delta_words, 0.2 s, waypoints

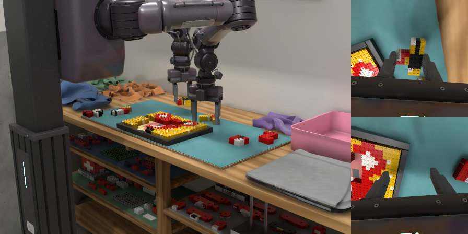R 98 468 1586, 0 100 0, 87 0 -49, 76. L 20 458 1859, 0 100 0, 95 0 31, 46. Base. Camera 538, -1 28 96, 100 2 0

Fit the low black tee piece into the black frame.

R right 47 near 22 ccw 15 close 40 L left 21 up 1 near 33 cw 22 close 10 B500500500
